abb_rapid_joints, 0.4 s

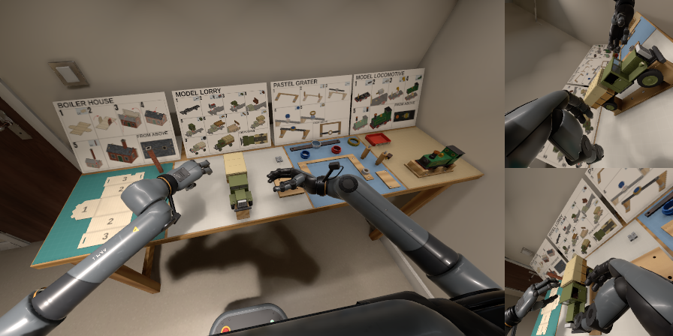R joints -9 51 -9 122 100 -39 47, 481 -144 130, -8 99 -12, 93 3 -35, 51, tips 17 13 124, 27 81 125, 6 80 125, -13 41 65. L joints 9 49 -36 123 19 -32 2, 561 109 109, 56 -9 -82, -48 77 -41, 51, tips 17 -13 124, 27 -81 125, 6 -80 124, -13 -40 66. Torso joints 707. Base. Camera 128 -12 609, 67 -11 -74, -16 -99 0
T_ROB_R: MoveAbsJ [-8.9,51.1,-9.2,121.7,99.8,-38.8,47.2], vmax, fine, tool0;
T_ROB_R: g_MoveTo 51.3;
T_ROB_R: Set_thumb [17.1,12.6,123.9];
T_ROB_R: Set_index [26.6,80.7,124.9];
T_ROB_R: Set_middle [5.6,80.2,124.9];
T_ROB_R: Set_ring [-13.2,40.8,65.3];
T_ROB_L: MoveAbsJ [8.9,48.9,-36.1,122.6,19.3,-31.9,1.8], vmax, fine, tool0;
T_ROB_L: g_MoveTo 51.4;
T_ROB_L: Set_thumb [17.0,-12.7,123.9];
T_ROB_L: Set_index [26.6,-80.8,125.1];
T_ROB_L: Set_middle [5.6,-80.3,124.5];
T_ROB_L: Set_ring [-13.1,-40.1,66.4];
Set_torso [707.3];
Set_base [0.0,0.0,0.0];

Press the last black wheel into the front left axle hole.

T_ROB_R: MoveAbsJ [-9.2,51.7,-7.5,122.2,101.1,-39.9,47.4], vmax, fine, tool0;
T_ROB_R: g_MoveTo 51.1;
T_ROB_R: Set_thumb [17.0,13.0,123.9];
T_ROB_R: Set_index [26.7,80.9,124.9];
T_ROB_R: Set_middle [5.6,80.3,124.8];
T_ROB_R: Set_ring [-13.4,40.8,65.7];
T_ROB_L: MoveAbsJ [8.9,48.9,-36.1,122.7,19.3,-32.0,1.8], vmax, fine, tool0;
T_ROB_L: g_MoveTo 51.9;
T_ROB_L: Set_thumb [16.9,-12.8,123.9];
T_ROB_L: Set_index [26.6,-81.4,125.0];
T_ROB_L: Set_middle [5.6,-80.7,124.4];
T_ROB_L: Set_ring [-13.1,-40.1,66.5];
